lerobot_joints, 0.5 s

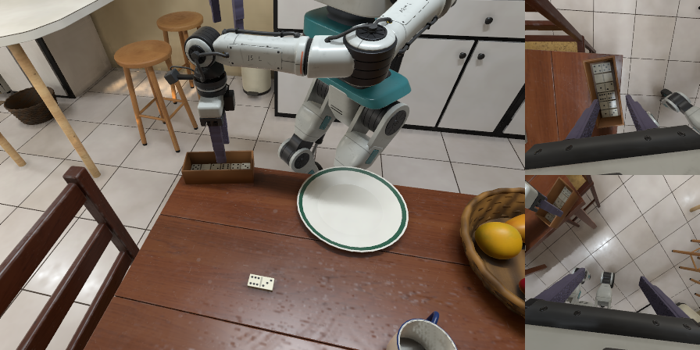R joints 110 41 -85 114 111 -100 76, 374 -148 267, 0 0 -100, 0 -100 0, 128. L joints 81 20 -83 70 81 -90 16, 554 116 75, 0 0 -100, -55 -84 0, 62. Torso joints 317. Camera 760 665 567, -35 -60 -72, -84 54 -4
{"right_j1.pos": 109.8, "right_j2.pos": 40.7, "right_j3.pos": -85.2, "right_j4.pos": 113.8, "right_j5.pos": 111.1, "right_j6.pos": -99.8, "right_j7.pos": 75.5, "right_grip.pos": 100, "left_j1.pos": 80.8, "left_j2.pos": 20.3, "left_j3.pos": -83.4, "left_j4.pos": 70.2, "left_j5.pos": 80.7, "left_j6.pos": -90.2, "left_j7.pos": 16.0, "left_grip.pos": 49, "t1.pos": 317.1}

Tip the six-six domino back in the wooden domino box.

{"right_j1.pos": 109.8, "right_j2.pos": 40.7, "right_j3.pos": -85.2, "right_j4.pos": 113.8, "right_j5.pos": 111.0, "right_j6.pos": -99.7, "right_j7.pos": 75.6, "right_grip.pos": 100, "left_j1.pos": 76.5, "left_j2.pos": 19.2, "left_j3.pos": -85.2, "left_j4.pos": 67.5, "left_j5.pos": 78.0, "left_j6.pos": -85.5, "left_j7.pos": 14.9, "left_grip.pos": 49, "t1.pos": 317.3}
